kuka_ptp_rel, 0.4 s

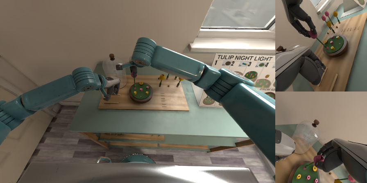R joints 77 11 -72 95 35 -87 64, 537 29 175, 4 3 -100, 98 19 4, 20, tips 14 31 124, 23 65 125, 5 66 124. L joints 55 44 -62 121 39 -71 40, 465 127 96, 0 0 -100, -88 47 0, 0, tips 21 -44 80, 18 -47 124, 6 -43 74. Torso joints 302. Base. Camera 141 1 548, 59 1 -80, 2 -100 0

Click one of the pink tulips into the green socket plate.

R: PTP_REL {A1 1.35, A2 -0.13, A3 1.28, A4 0.98, A5 1.28, A6 -2.00, A7 -0.28}
R: GRIP(4.5)
L: PTP_REL {A1 -0.07, A2 0.06, A3 -0.02, A4 0.46, A5 -0.24, A6 -0.24, A7 0.28}
